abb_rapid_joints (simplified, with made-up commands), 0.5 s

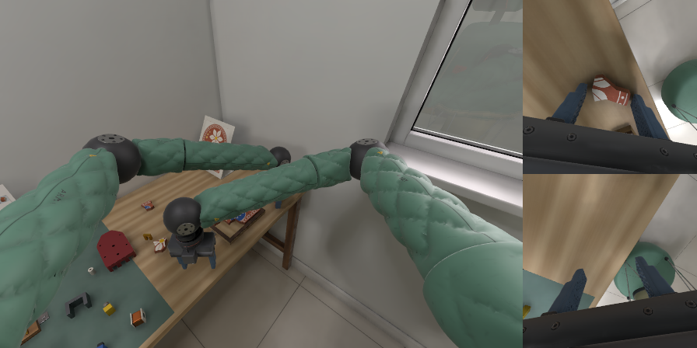R joints 79 19 -98 121 -106 85 112, 516 105 834, 0 0 -100, -15 -99 0, 72. L joints 85 5 -107 78 -92 72 -17, 791 -190 781, 0 0 -100, -100 2 0, 64. Torso joints 657. Base. Camera 151 -16 1429, 78 -13 -61, -17 -99 0
T_ROB_R: MoveAbsJ [78.7,19.3,-98.3,120.9,-106.1,85.4,111.9], v10, fine, tool0;
T_ROB_R: g_MoveTo 71.6;
T_ROB_L: MoveAbsJ [85.4,5.1,-107.0,77.8,-91.6,72.0,-17.3], v10, fine, tool0;
T_ROB_L: g_MoveTo 64.1;
Set_torso [656.7];
Set_base [0.0,0.0,0.0];

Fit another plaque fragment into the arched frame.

T_ROB_L: MoveAbsJ [85.3,5.0,-107.1,77.7,-91.6,72.0,-17.2], v10, fine, tool0;
T_ROB_L: g_MoveTo 24.1;
